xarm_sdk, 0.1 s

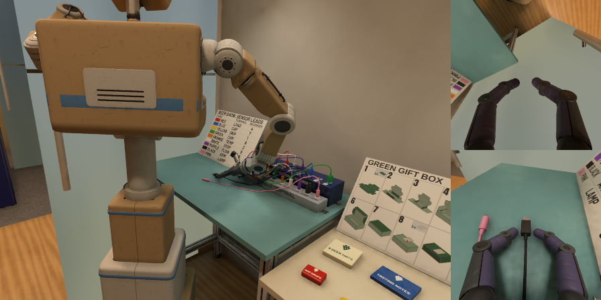R 369 -256 852, 48 73 -49, 84 -55 0, 26, tips 0 -21 146, 0 21 147. L 341 199 1130, 33 10 -94, -27 96 1, 20, tips 0 18 146, 0 -18 147. Base. Camera -833 -297 1352, 96 2 -29, 3 -100 3
right.set_servo_cartesian([369.1, -256.3, 851.9, 179.9, -61.0, 56.7])
right.set_gripper_position(173)
right.move_thumb(0.0, -21.5, 146.1)
right.move_index(0.0, 20.8, 146.7)
left.set_servo_cartesian([341.1, 198.9, 1130.4, 179.6, 19.9, -164.5])
left.set_gripper_position(137)
left.move_thumb(0.0, 18.5, 146.2)
left.move_index(0.0, -18.5, 146.7)
base.move(0.0, 0.0, 0.0)

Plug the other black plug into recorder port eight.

right.set_servo_cartesian([369.1, -256.6, 848.6, 179.5, -60.6, 57.0])
right.set_gripper_position(129)
right.move_thumb(0.0, -16.5, 146.1)
right.move_index(0.0, 15.8, 146.8)
left.set_servo_cartesian([341.6, 198.8, 1130.2, 179.6, 19.9, -164.5])
left.set_gripper_position(139)
left.move_thumb(0.0, 19.3, 146.2)
left.move_index(0.0, -18.8, 146.0)
base.move(0.1, 0.0, 0.0)
